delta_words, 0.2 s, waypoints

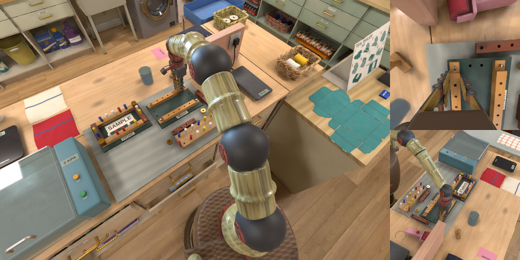R -85 792 744, 0 100 1, 58 0 -81, 25. Camera 838, 0 86 50, 100 0 0

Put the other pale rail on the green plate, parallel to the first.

R down 1 tipright 1 open 13
